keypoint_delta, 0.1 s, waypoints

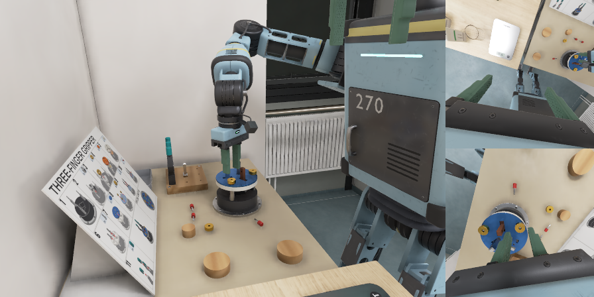R 13 323 763, 0 100 0, -64 0 -77, 35. L 204 -7 450, 0 100 0, -29 0 96, 110. Base. Camera 473, -1 33 94, 100 4 0

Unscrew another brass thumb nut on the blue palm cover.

R500506500499499500500499499 L501500500500499500500499500 B500500500
